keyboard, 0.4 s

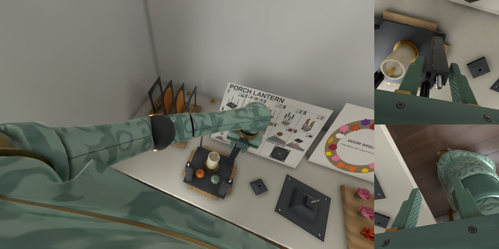R 325 595 -109, 1 100 1, -51 1 -86, 48. L 202 589 295, 0 100 1, 92 0 -39, 38. Base. Head 24 55. Camera 755, 0 82 57, 100 0 0

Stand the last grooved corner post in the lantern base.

L> a6 r53 w3 q2 z6
